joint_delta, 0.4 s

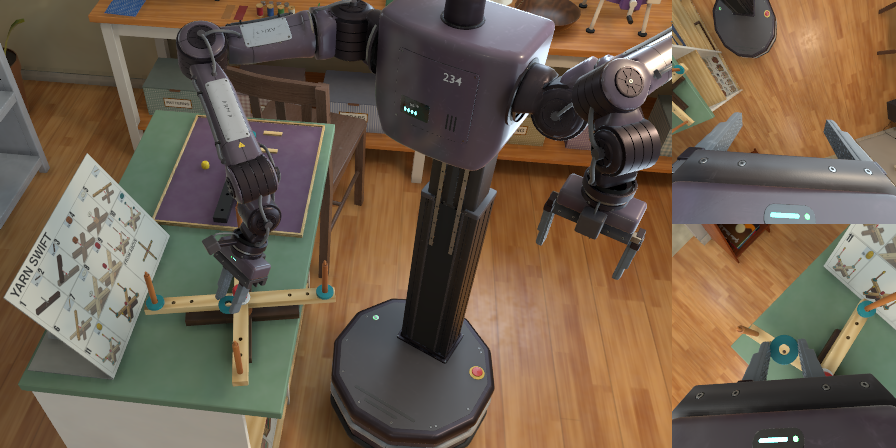R joints 93 41 -114 104 -60 -29 -17, 545 -197 1025, 44 -11 -89, -24 -97 0, 36. L joints 16 140 3 124 -74 51 126, 331 361 1328, 0 0 -100, 0 100 0, 110. Torso joints 889. Base. Camera 1098 418 2084, -58 -38 -72, -56 83 1

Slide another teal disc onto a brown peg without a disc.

R492417517396543554385496 L501500500501500500500500 B500500500
